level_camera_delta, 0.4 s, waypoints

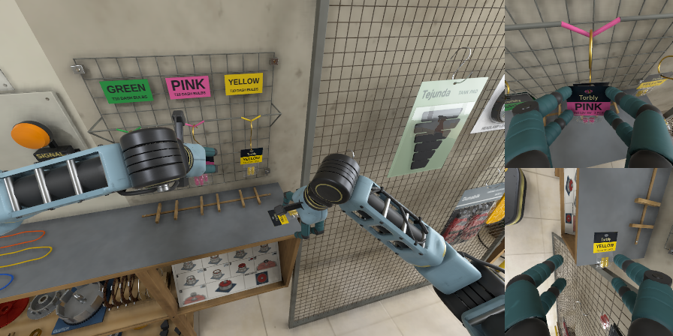R 123 427 340, -10 93 36, -30 -37 88, 66, tips 19 -41 131, 19 41 131, -19 41 131, -19 -41 131. L -139 275 388, -5 59 80, 100 1 6, 44, tips 19 30 131, 19 -31 131, -19 -30 131, -19 30 131. Base. Head 0 37. Camera 515, 0 61 80, 100 0 0

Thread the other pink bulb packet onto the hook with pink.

R500500500500500500501t500501500i500500500m500500500r500500500 L507519518512500501485t500491498i500513497m500513497r500487497 B500500500
